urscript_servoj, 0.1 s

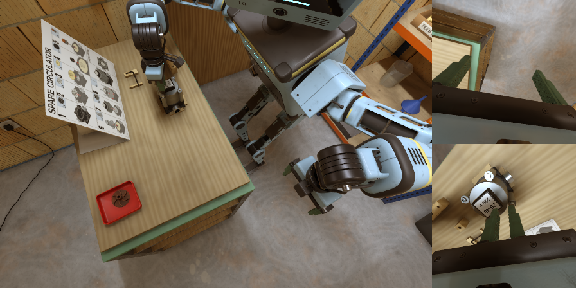R joints 134 24 -91 92 -73 96 -84, 501 -88 180, -1 0 -100, 46 89 0, 17. L joints 60 114 -12 121 119 -98 23, 307 463 232, 0 0 -100, 0 100 0, 110. Torso joints 405. Base. Camera 589 470 838, -21 -36 -91, -89 46 3
servoj([2.3416, 0.4237, -1.5877, 1.6093, -1.2806, 1.6687, -1.4627]) # right
rq_move(216) # right
servoj([1.0385, 1.9863, -0.2079, 2.1044, 2.0764, -1.7151, 0.4089]) # left
rq_move(0) # left
set_torso([0.405])
set_base([0.000, 0.000, 0.0000])

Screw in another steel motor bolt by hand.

servoj([2.2952, 0.3875, -1.5397, 1.5566, -1.3262, 1.7062, -1.9684]) # right
